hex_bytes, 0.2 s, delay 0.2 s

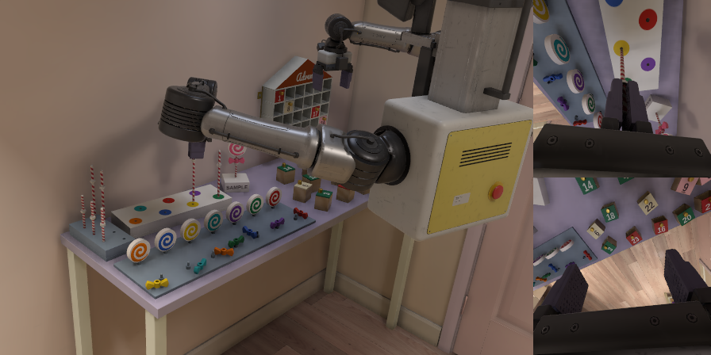R 230 416 1660, 0 100 0, 87 0 50, 94. L -154 571 1406, -6 100 -3, -38 0 93, 5. Base. Camera 764, 3 41 91, 100 -7 0

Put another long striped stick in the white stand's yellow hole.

8008008008008008000008197F681E800800800F15800800800
